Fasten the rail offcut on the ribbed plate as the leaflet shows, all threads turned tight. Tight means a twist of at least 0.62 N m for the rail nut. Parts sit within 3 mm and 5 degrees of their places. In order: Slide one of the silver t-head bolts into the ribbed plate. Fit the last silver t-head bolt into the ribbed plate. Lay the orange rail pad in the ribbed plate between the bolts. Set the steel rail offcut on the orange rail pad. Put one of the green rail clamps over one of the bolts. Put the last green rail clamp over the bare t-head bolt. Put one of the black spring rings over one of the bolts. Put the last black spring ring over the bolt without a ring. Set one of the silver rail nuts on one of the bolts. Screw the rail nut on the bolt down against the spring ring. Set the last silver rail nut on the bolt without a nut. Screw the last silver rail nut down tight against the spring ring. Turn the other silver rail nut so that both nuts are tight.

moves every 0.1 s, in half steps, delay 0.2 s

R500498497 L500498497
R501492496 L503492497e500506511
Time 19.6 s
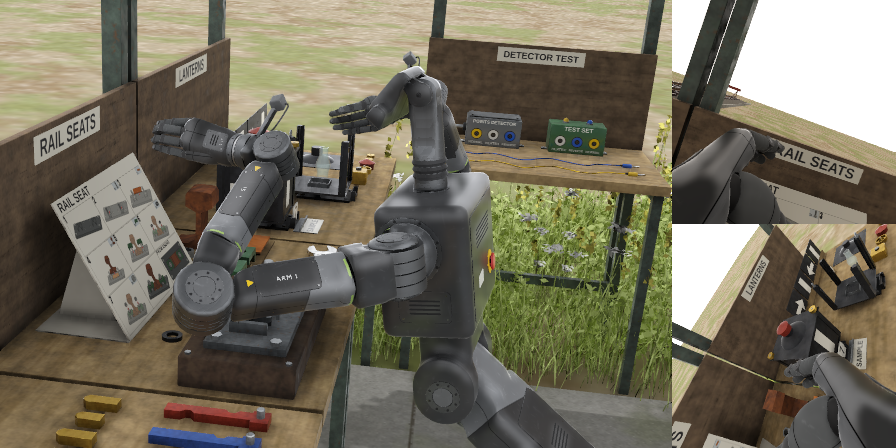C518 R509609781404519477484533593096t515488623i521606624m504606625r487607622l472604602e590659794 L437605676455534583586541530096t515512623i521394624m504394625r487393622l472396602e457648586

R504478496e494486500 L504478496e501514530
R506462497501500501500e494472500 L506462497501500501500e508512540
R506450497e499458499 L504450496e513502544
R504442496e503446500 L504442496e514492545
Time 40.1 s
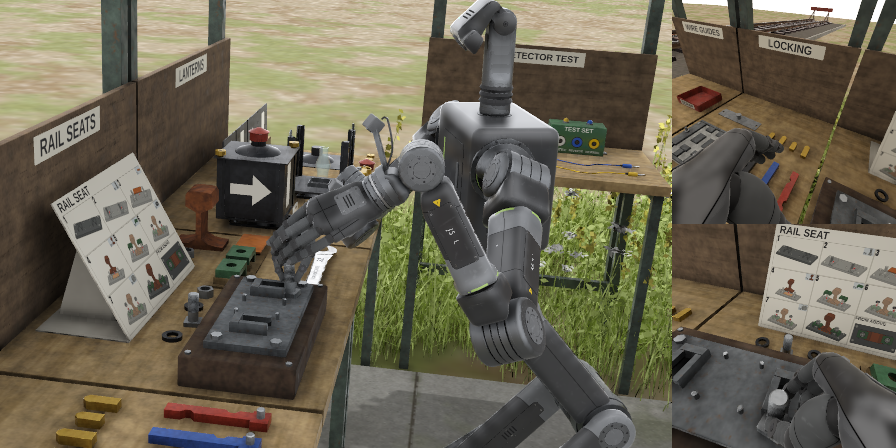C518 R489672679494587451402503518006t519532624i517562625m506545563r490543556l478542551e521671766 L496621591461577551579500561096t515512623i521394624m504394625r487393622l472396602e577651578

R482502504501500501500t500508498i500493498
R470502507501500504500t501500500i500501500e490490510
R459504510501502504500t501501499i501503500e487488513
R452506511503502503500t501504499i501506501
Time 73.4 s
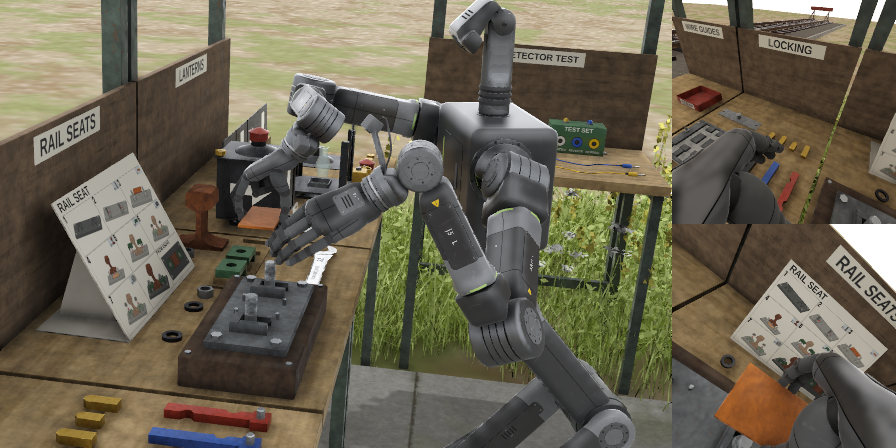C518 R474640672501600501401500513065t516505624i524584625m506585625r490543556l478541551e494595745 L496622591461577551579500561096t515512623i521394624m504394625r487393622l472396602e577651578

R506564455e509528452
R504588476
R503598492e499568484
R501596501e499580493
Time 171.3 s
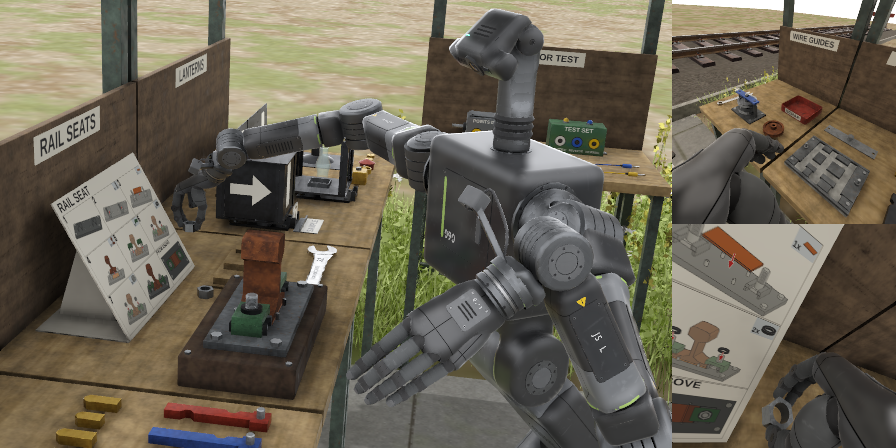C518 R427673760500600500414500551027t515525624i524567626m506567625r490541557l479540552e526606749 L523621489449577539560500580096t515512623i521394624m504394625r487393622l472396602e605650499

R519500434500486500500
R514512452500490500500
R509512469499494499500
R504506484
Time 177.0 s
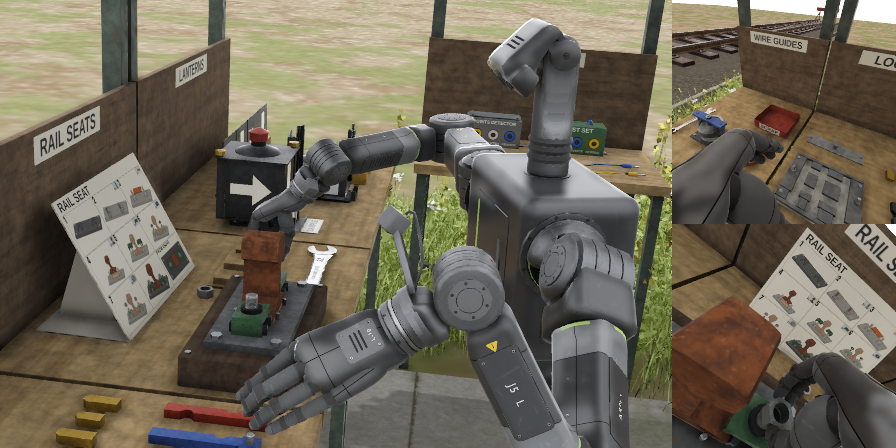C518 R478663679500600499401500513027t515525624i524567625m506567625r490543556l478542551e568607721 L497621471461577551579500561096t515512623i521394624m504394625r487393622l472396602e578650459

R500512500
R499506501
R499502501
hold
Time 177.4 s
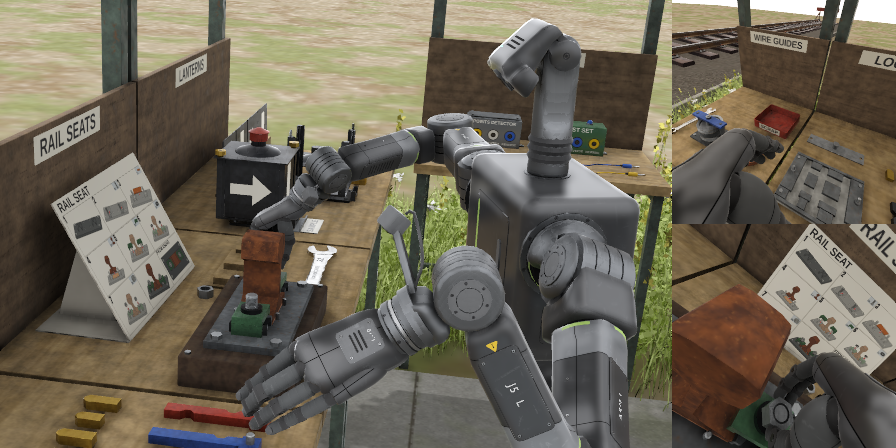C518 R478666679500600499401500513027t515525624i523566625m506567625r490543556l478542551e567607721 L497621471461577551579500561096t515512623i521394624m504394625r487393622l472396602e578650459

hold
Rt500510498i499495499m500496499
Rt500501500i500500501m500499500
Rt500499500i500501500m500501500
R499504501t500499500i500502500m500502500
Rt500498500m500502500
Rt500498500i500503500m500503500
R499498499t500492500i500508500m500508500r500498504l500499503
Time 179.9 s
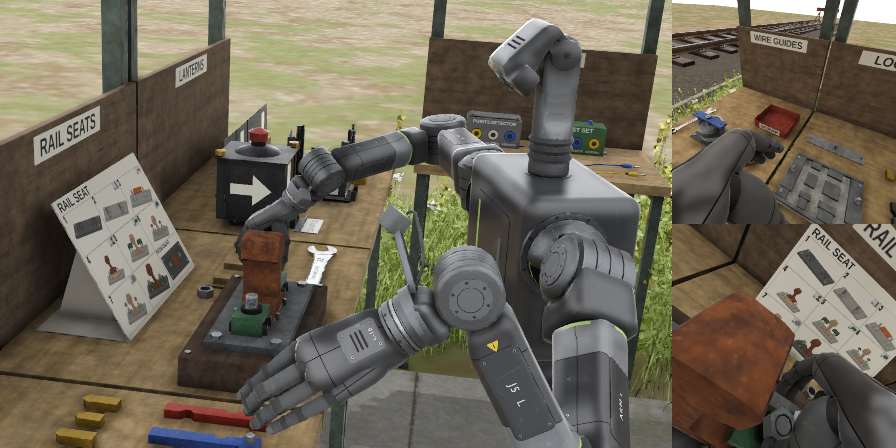C518 R474667677500600499401500513050t514512625i523577626m506577625r490540566l479540559e562608720 L497621471461577551579500561096t515512623i521394624m504394625r487393622l472396602e578650459

R460500508t500509499
R466500523t498509499
R479500532t496506499
R493500538
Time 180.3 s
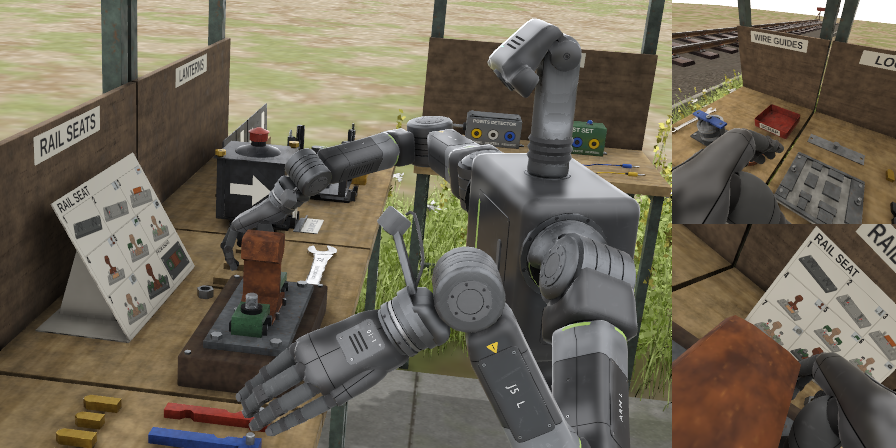C518 R467667676500600500401500513045t519517624i523577626m506577625r490540566l479540559e557608719 L497621470461577551579500561096t515512623i521394624m504394625r487393622l472396602e578650459

R508500537t495499500
R523500528t496497501
R531500517t499495501
R537500503t501493501
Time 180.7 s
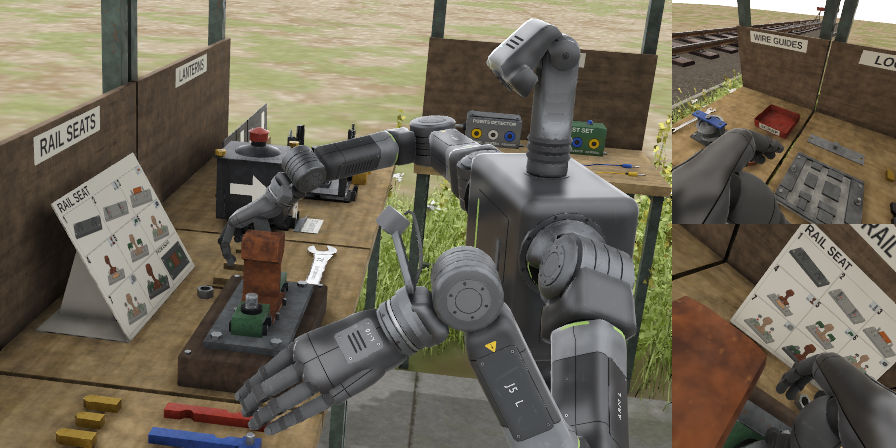C518 R467667684499600500401500513039t514523623i523577626m506577625r490540566l479540559e560608720 L496621471461577551579500561096t515512623i521394624m504394625r487393622l472396602e578650459

R535502490t502491501
R528500477t503491501
R518500468t504492501
R504498462t505495500
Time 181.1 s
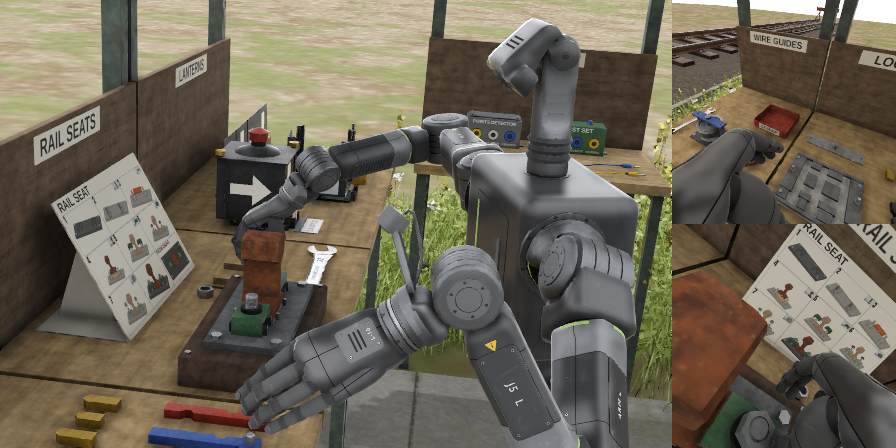C518 R473667685500600500401500513043t512519624i523577626m506577625r490540566l479540559e565607721 L496621471461577551579500561096t515512623i521394624m504394625r487393622l472396602e578650459

R490498462t507498500
R477500466t507501500
R469500477t506505500
R463500494t502506500
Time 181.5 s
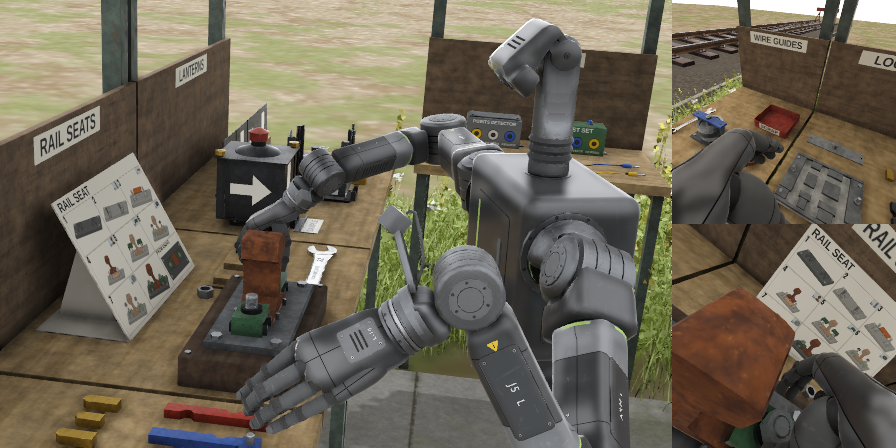C518 R474667678500600500401500513053t515509624i523577626m506577625r490540566l479540559e564607720 L497621471461577551579500561096t515512623i521394624m504394625r487393622l472396602e578650459

R463500508t499505500
R470498521t497506500
R480498531t495506500
R493500535t493505500
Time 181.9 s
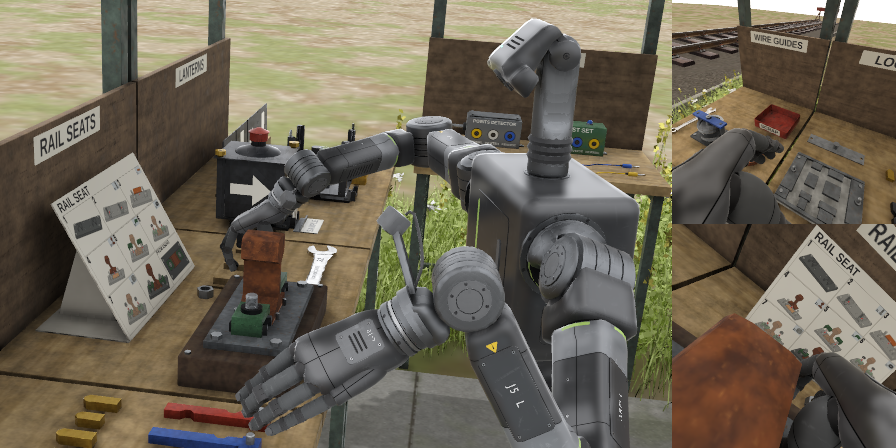C518 R466667677500600500401500513048t521514625i523577626m506577625r490540566l479540559e556609719 L497621470461577551579500561096t515512623i521394624m504394625r487393622l472396602e578650459

R508502537t492502500
R524502530t493500500
R535502521t494497500
R540502506t497494500
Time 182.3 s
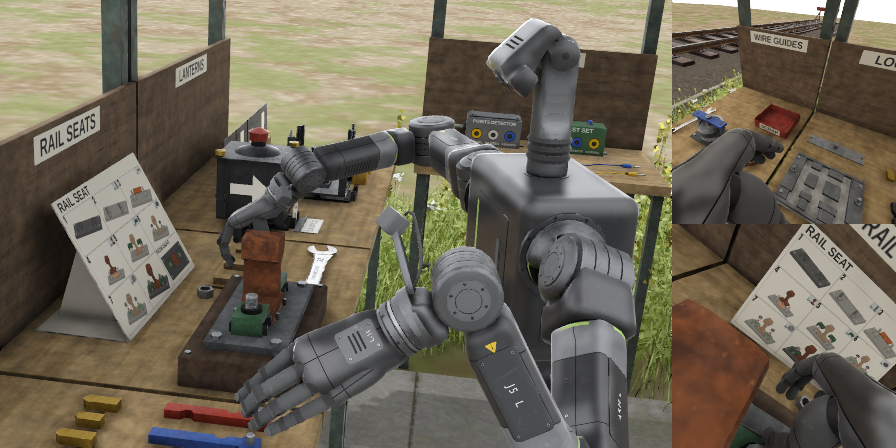C518 R467667684500600500401500513039t515523624i523577626m506577625r490540566l479540559e560608720 L496621471461577551579500561096t515512623i521394624m504394625r487393622l472396602e578650459

R537500492t499493500
R528500477t501492500
R518500468t503493500
R506500463t505494501
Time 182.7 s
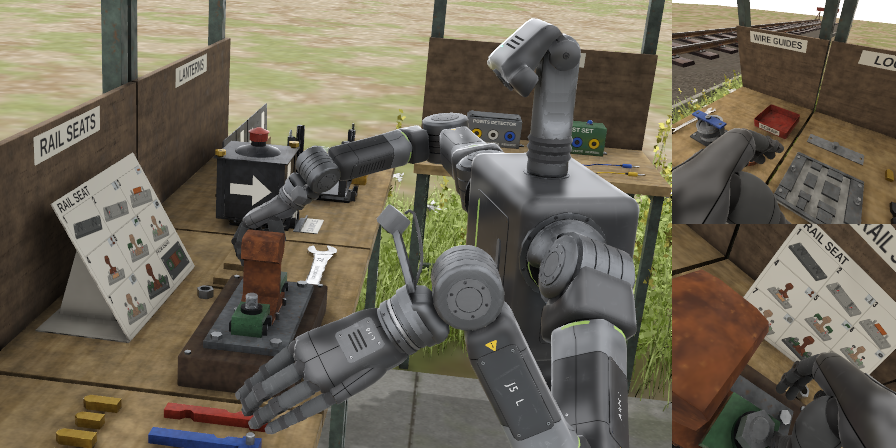C518 R474667684499600500401499513044t509518624i523577626m506577625r490540566l479540559e566606721 L497621471461577551579500561096t515512623i521394624m504394625r487393622l472396602e578650459

R492498463t507497501
R479498467t508501501
R469500477t508505500
R463500491t506507500
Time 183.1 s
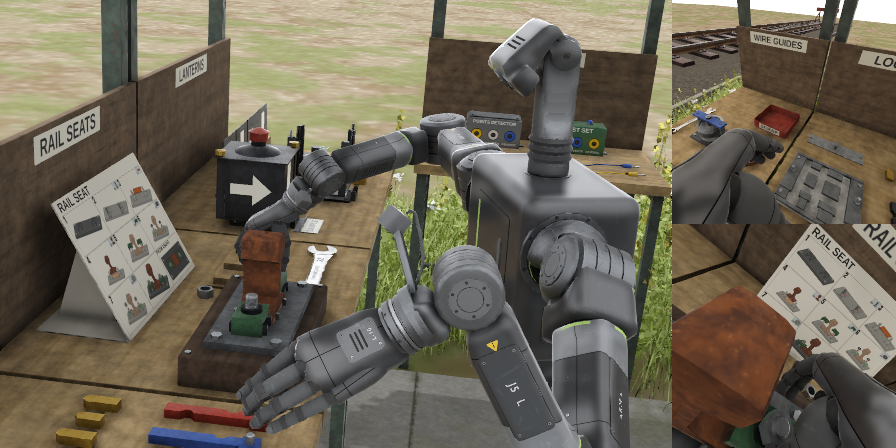C518 R474667678500600500401500513053t512509624i523577626m506577625r490540566l479540559e563607720 L497621471461577551579500561096t515512623i521394624m504394625r487393622l472396602e578650459

R462500507t503509500
R469498520t500510500
R480498531t497509499
R493500535t496506499
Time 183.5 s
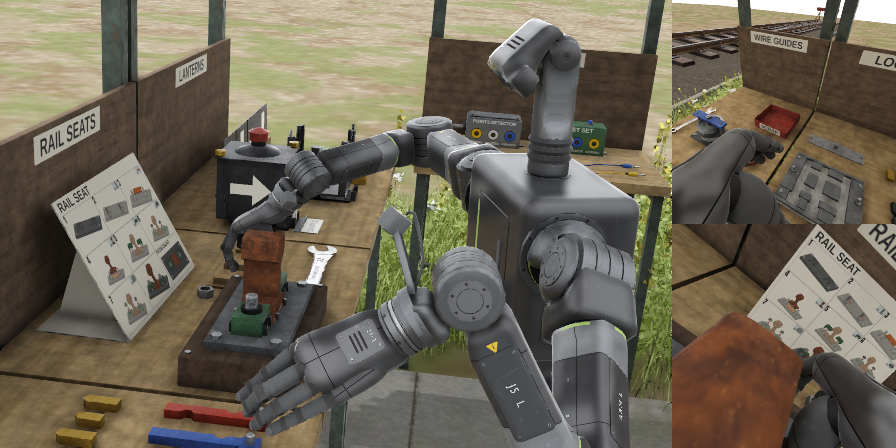C518 R467667677500600500401500513048t521514625i523577626m506577625r490540566l479540559e556609719 L497621470461577551579500561096t515512623i521394624m504394625r487393622l472396602e578650459

R508502537t494503499
R524502530t493499500
R534502520t493496501
R538502504t496494501
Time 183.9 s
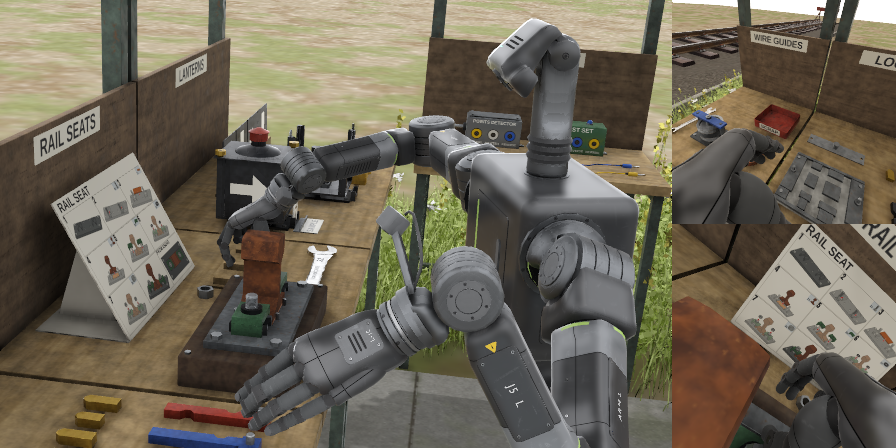C518 R466667683500600500401500513039t518523623i523577626m506577625r490540566l479540559e558608719 L496621471461577551579500561096t515512623i521394624m504394625r487393622l472396602e578650459

R535500490t499494501e528500506
R528500477t501492501
R518498468t503492501
R509498469t505494501
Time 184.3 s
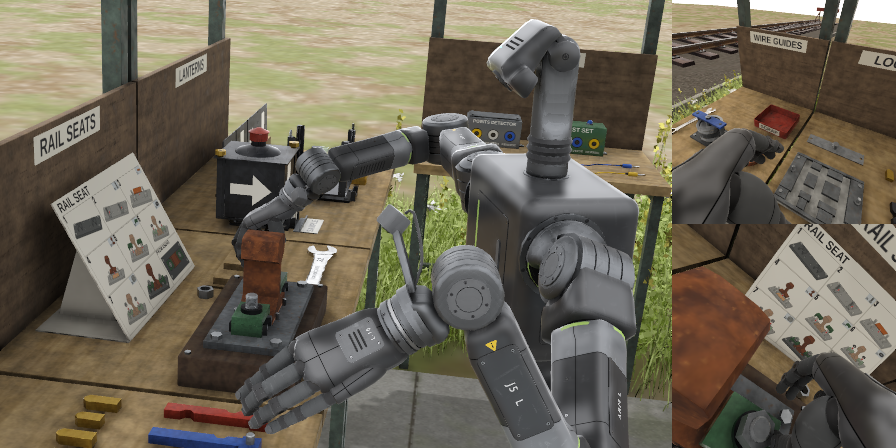C518 R473668684499600500401500513042t510520624i523577626m506577625r490540566l479540559e565607721 L497621471461577551579500561096t515512623i521394624m504394625r487393622l472396602e578651459

Rt507498500
Rt507501500
Rt506503500
R497498497t506504500
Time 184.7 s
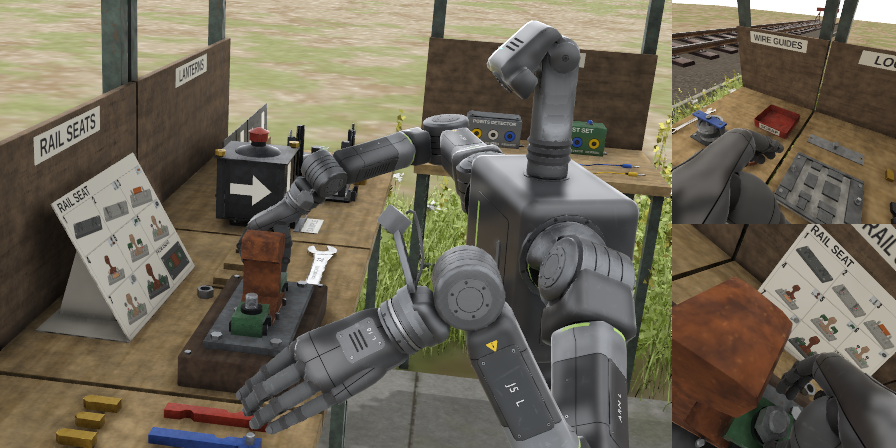C518 R476668680500600500401500513051t512511625i523577626m506577625r490540566l479540559e565607721 L497621471461577551579500561096t515512623i521394624m504394625r487393622l472396602e578651459

Rt505505500
Rt504506500
Rt503507500
Rt503507500
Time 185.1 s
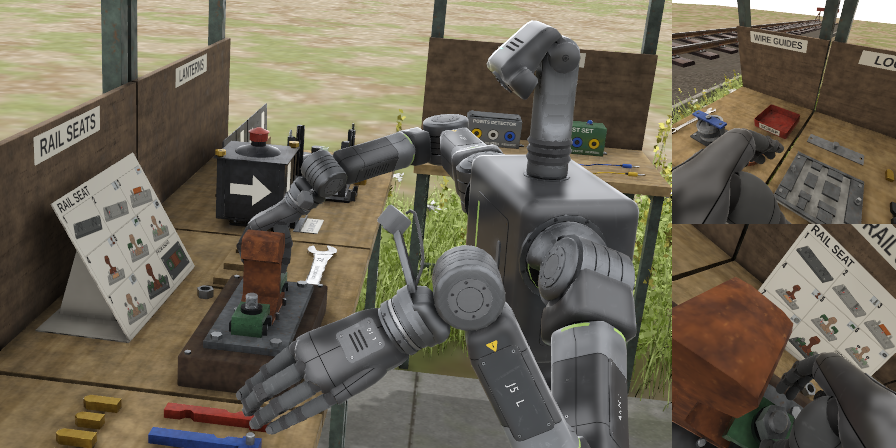C518 R476668680500600500401500513050t516512625i523577626m506577625r490540566l479540559e565607721 L497621471461577551579500561096t515512623i521394624m504394625r487393622l472396602e578651459

Rt502508499
hold
Rt502508499
Rt501508499
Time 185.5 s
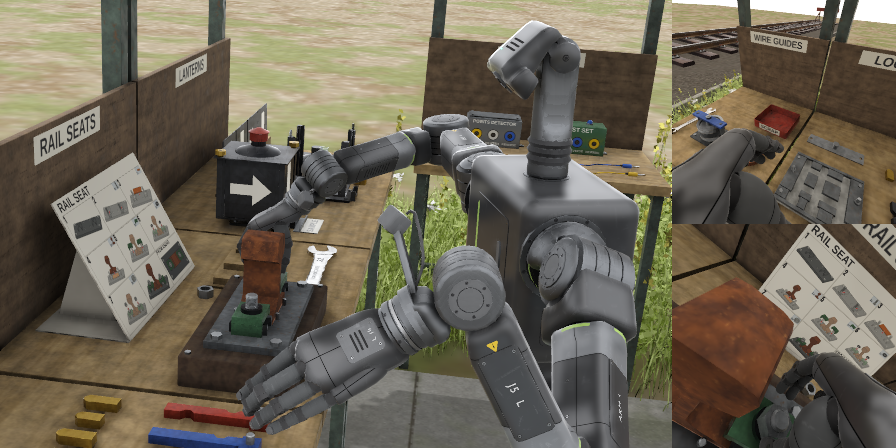C518 R476668680500600500401500513049t516513625i523577626m506577625r490540566l479540559e565607721 L497621471461577551579500561096t515512623i521394624m504394625r487393622l472396602e578651459

R493498493t501509499
R486498483
R476498476t501510499
R466498480
R460498491500500500500
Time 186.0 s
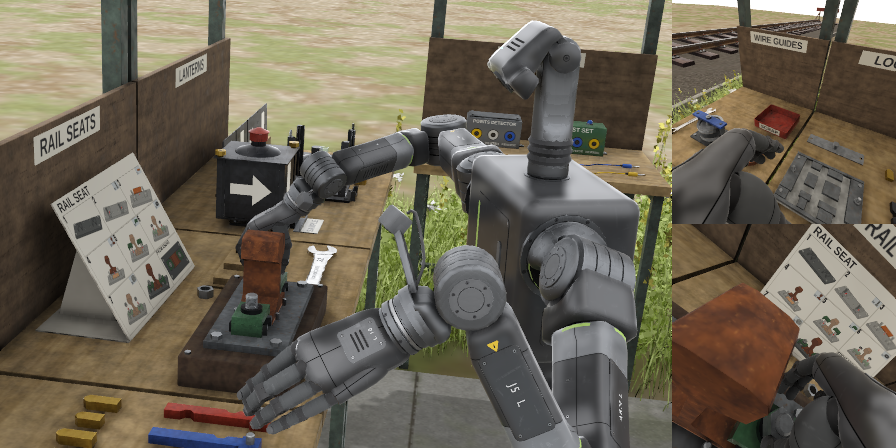C518 R474668677500600499401500513048t516514624i523577626m506577625r490540566l479540559e562608720 L497621471461577551579500561096t515512623i521394624m504394625r487393622l472396602e578651459

R462498507t499509499
R466500520t498506500
R476500530t497503500
R491500534t498496501
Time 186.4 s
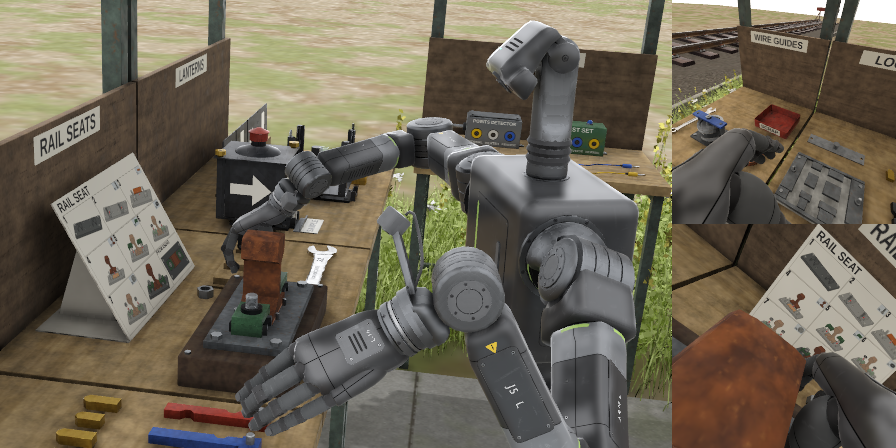C518 R467668677500600500401500513038t517524624i523577626m506577625r490540566l479540559e556609719 L496621470461577551579500561096t515512623i521394624m504394625r487393622l472396602e578651459

R507498533t499493501
R518498527t499492501
R528500517t499492500
R537500506
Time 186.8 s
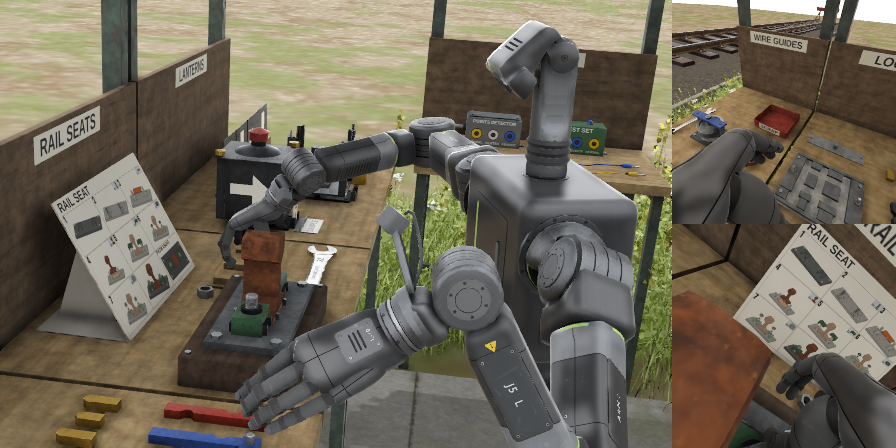C518 R467668684500600499401500513041t515521624i523577626m506577625r490540566l479540559e560609720 L496621471461577551579500561096t515512623i521394624m504394625r487393622l472396602e578651459

R537502492t500491500
R534502486t502490500
R530500496t504490501
R525498494t505492501
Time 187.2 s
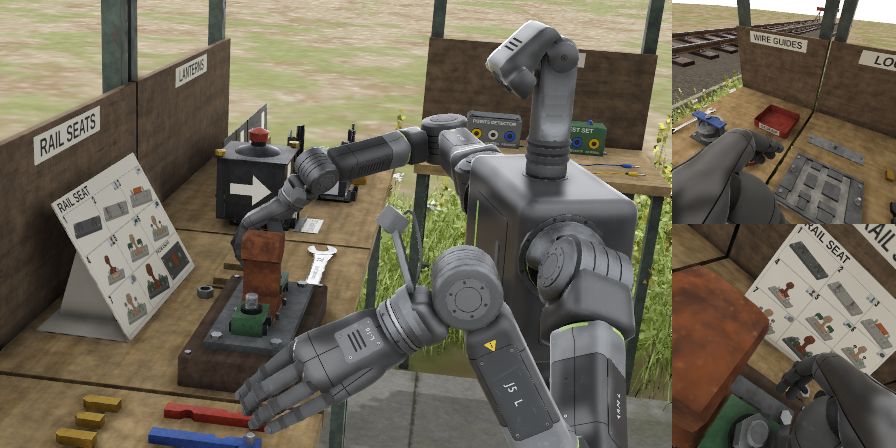C518 R473668685500600500401500513043t511519624i523577626m506577625r490540566l479540559e565607720 L496621471461577551579500561096t515512623i521394624m504394625r487393622l472396602e578651459

R517500475t503497500
R510502462500488500500t500503500
R503502475501460499500t499505500e507506501 Le501500501
R500502492500434497500t499505500
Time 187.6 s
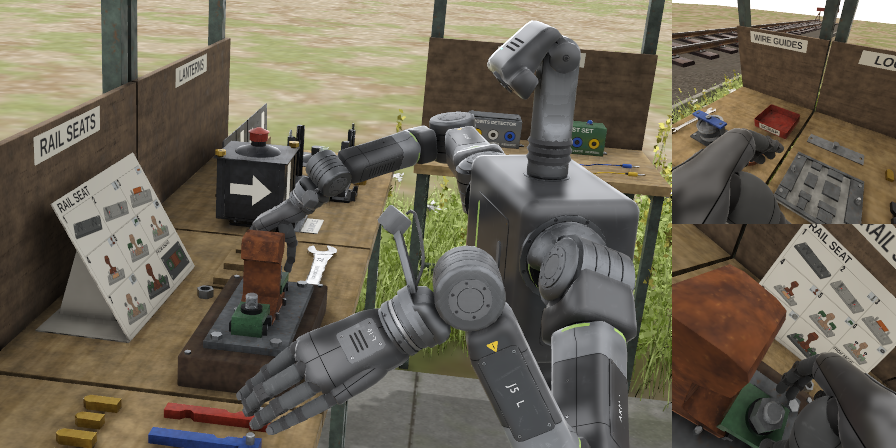C518 R478668680500600500400500510051t516511624i523577626m506577625r490540566l479540559e568606721 L497621471461577551579500561096t515512623i521394624m504394625r487393622l472396602e578651459

R499500501499424499500
R500500503499426501500
R499498501500424503500
R496498499500422500500
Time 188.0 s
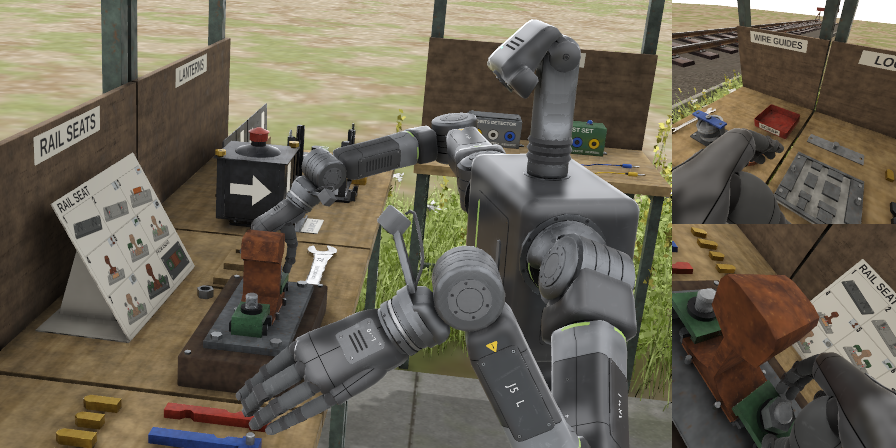C518 R479669679501600500406501466046t515516624i523577626m506577625r490540566l479540559e570606721 L497621471461577551579500561096t515512623i521394624m504394625r487393622l472396602e578651459

R497498497500420500500
R497498497499416501500
R499498499499424501500
R499498499500458500500
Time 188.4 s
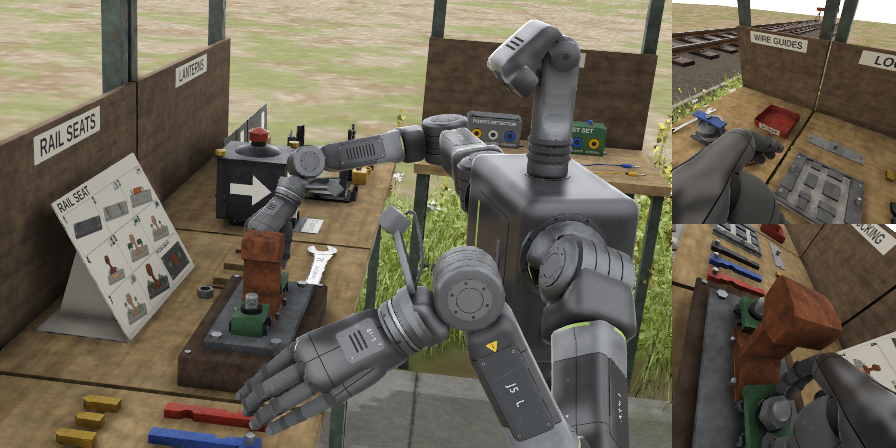C518 R478669679500600500445500416046t515516624i523577626m506577625r490540566l479540559e562608720 L497621471461577551579500561096t515512623i521394624m504394625r487393622l472396602e578651459

R501498499500486500500
R501498499
hold
hold
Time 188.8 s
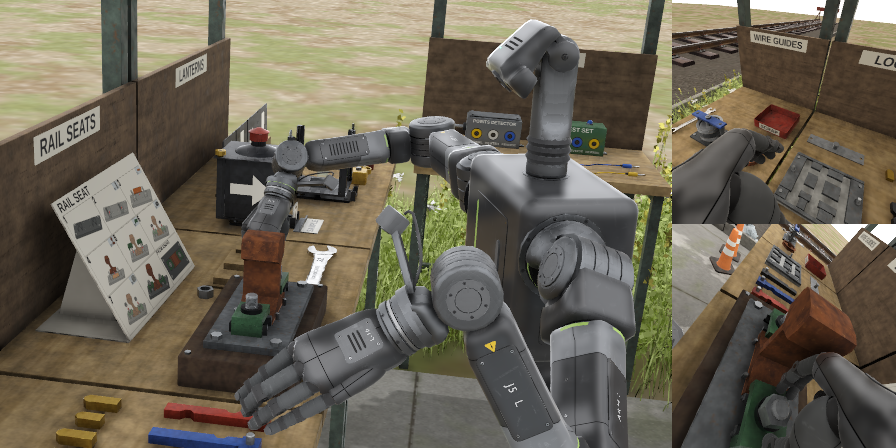C518 R478668679500600500462500407046t515516624i523577626m506577625r490540566l479540559e558609719 L496621471461577551579500561096t515512623i521394624m504394625r487393622l472396602e578651459

R504500499501540499500
R507500499501578499500
R507496499500586500500
R504496499499578501500e544494504
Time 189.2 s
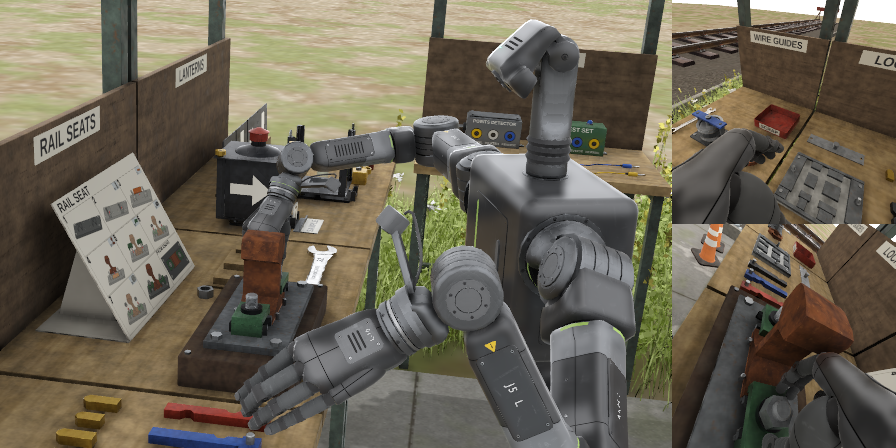C518 R479669679501600500445501416046t515516624i523577626m506577625r490540566l479540559e560608720 L496621471461577551579500561096t515512623i521394624m504394625r487393622l472396602e578651459

R499498499500576500500
R497498497500574500500
R497500500500574500500
R499500501500576500500
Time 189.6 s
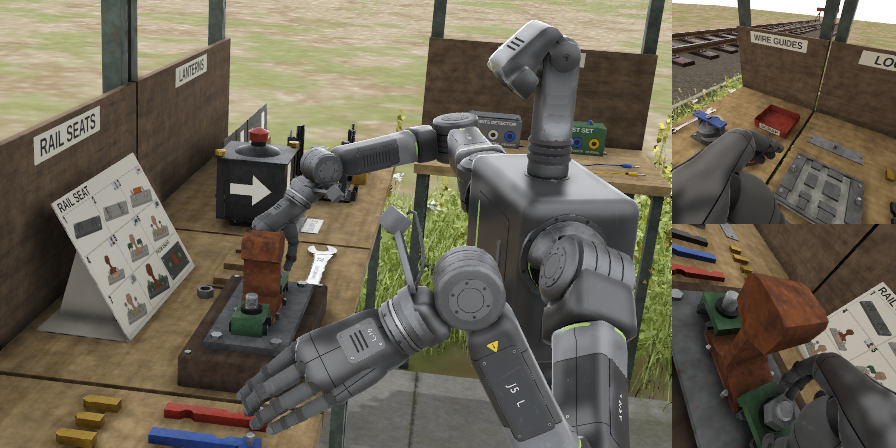C518 R480668679501600500406501466046t515516624i523577626m506577625r490540566l479540559e571606721 L497621471461577551579500561096t515512623i521394624m504394625r487393622l472396602e578651459

R497498500501582501500
R497498500501588501500
R497500500500592500500
R497498500500574500500t500505500i501494500m500495500
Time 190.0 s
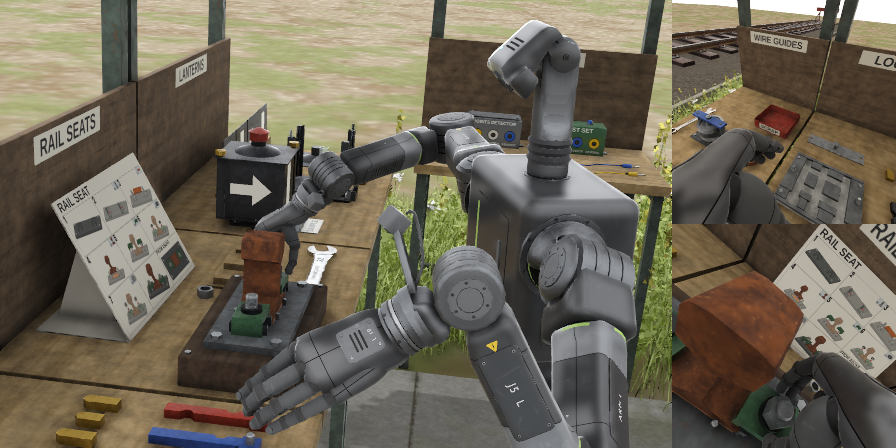C518 R480668679500600500401500516046t515516624i523577626m506577625r490540566l479540559e568606721 L497621471461577551579500561096t515512623i521394624m504394625r487393622l472396602e578651459

R497498500500538500500
Ri500494500m500495500
Rt500504500i500494500m500495500
Rt500504500i500494500m500495500
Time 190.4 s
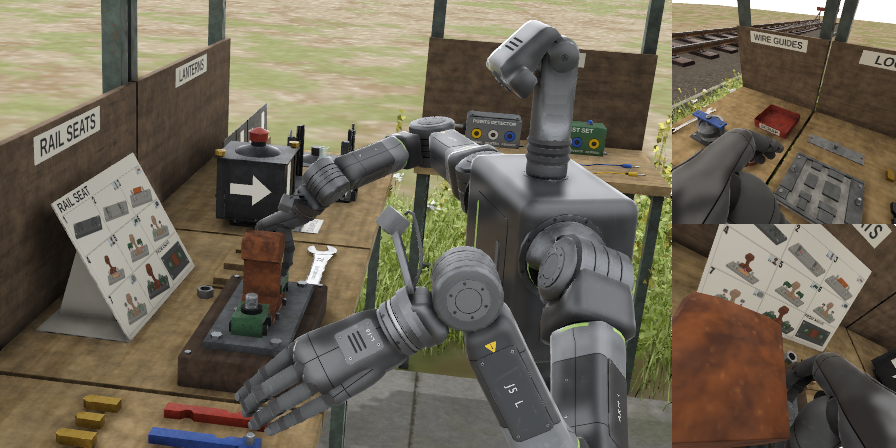C518 R479668679500600499416500555036t515520624i524571626m506572625r490540566l479540559e558609719 L496621471461577551579500561096t515512623i521394624m504394625r487393622l472396602e578651459

Rt500504500i500494500m500495500
Rt500504500i500499499m500495500
Ri499496499m500499500
Rt501511497i499493498m500496498r500500498l500500499
